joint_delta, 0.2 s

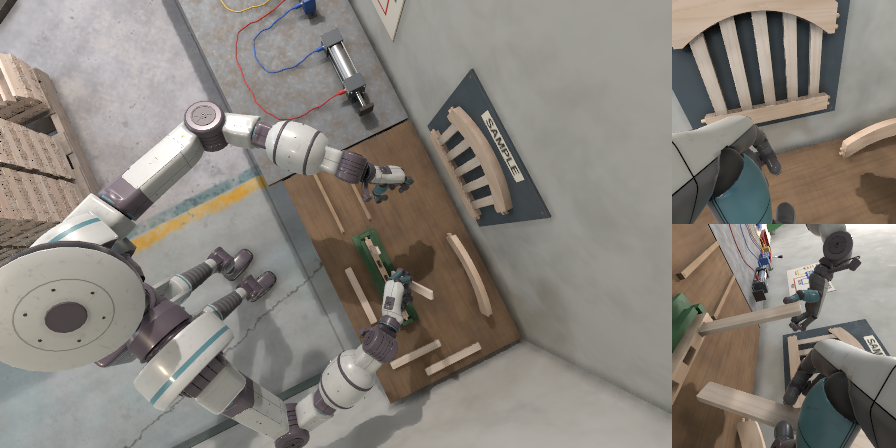R joints -1 46 30 121 64 -46 -59, 592 -540 202, 65 -33 -69, 62 75 23, 11, tips 24 35 134, 26 77 136, 8 56 79. L joints 93 10 -81 79 58 -51 61, 776 -290 200, -16 -42 -89, -94 35 0, 24, tips 24 -28 133, 25 -89 135, 9 -55 93. Torso joints 502. Base. Camera 514 -264 1407, 4 4 -100, 68 -73 0

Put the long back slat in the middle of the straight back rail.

R455506521533530524409489t501511496i502490496m500500500 L500500500500499500500501t500500500i500500500m500500500 B500500500
